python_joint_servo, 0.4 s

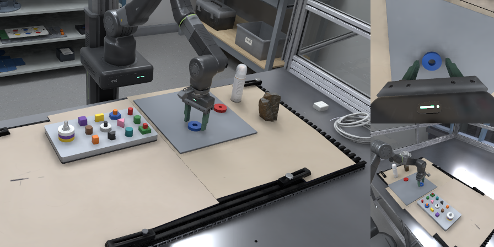R joints -9 56 60 0 63 78, 693 32 863, 0 1 -100, -94 -34 0, 68. Torso joints 435. Base. Camera 1816 -758 1732, -70 47 -54, 49 86 10
arm.servo_j([-0.151, 0.983, 1.056, 0.006, 1.101, 1.368])
arm.gripper.move(0.068)
torso.move(0.435)
base.move(0.000, 0.000, 0.000)

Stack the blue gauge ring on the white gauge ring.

arm.servo_j([-0.152, 0.995, 1.052, 0.005, 1.095, 1.368])
arm.gripper.move(0.041)
